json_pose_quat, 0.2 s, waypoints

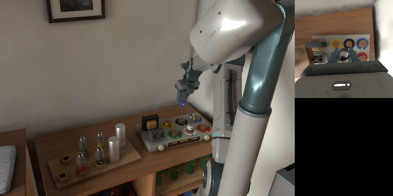R 663 -295 214, 37 -4 -93, -10 -100 0, 35. Base. Camera -322 501 921, 74 -44 -50, -50 -87 3
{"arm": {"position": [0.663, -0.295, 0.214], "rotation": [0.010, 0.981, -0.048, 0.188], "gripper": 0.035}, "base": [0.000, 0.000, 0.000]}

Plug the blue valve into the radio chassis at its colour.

{"arm": {"position": [0.668, -0.349, 0.200], "rotation": [0.010, 0.981, -0.055, 0.188], "gripper": 0.025}}
